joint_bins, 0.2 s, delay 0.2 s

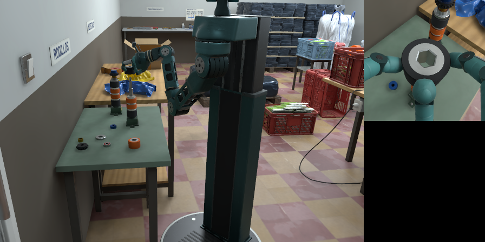R joints 106 40 121 50 -92 117, 43 -552 299, -1 -79 -61, -90 27 -34, 49, tips 0 -37 144, 35 20 154, 18 -11 99. Torso joints 547. Base. Camera 1015 725 636, -68 -64 -36, -69 73 2

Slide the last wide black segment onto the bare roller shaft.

129 122 126 130 131 118 59 128 128 128 128 128 128 128 128 128 128 128 128 128
